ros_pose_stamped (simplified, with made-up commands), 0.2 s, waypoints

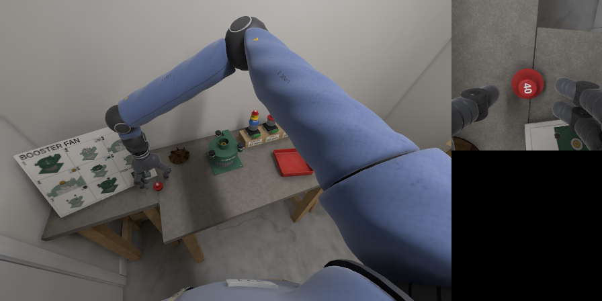R 627 241 863, 0 1 -100, -20 98 1, 63, tips 0 -44 177, 15 42 178, -15 42 178. Base. Camera 137 -14 1536, 68 -11 -73, -16 -99 0
pose: {position: {x: 0.6265, y: 0.2411, z: 0.8634}, orientation: {x: -0.102, y: 0.995, z: 0.005, w: 0.001}}
gripper: {position: 0.0633}
thumb: {thumb_x: 0.0000, thumb_y: -0.0436, thumb_z: 0.1768}
index: {index_x: 0.0152, index_y: 0.0421, index_z: 0.1785}
middle: {middle_x: -0.0152, middle_y: 0.0424, middle_z: 0.1781}
base: {forward: 0.0000, left: 0.0000, turn_left: 0.000}

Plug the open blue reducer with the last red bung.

pose: {position: {x: 0.6265, y: 0.2407, z: 0.8564}, orientation: {x: -0.102, y: 0.995, z: 0.006, w: 0.001}}
gripper: {position: 0.0634}
thumb: {thumb_x: 0.0000, thumb_y: -0.0438, thumb_z: 0.1768}
index: {index_x: 0.0152, index_y: 0.0424, index_z: 0.1785}
middle: {middle_x: -0.0152, middle_y: 0.0422, middle_z: 0.1787}
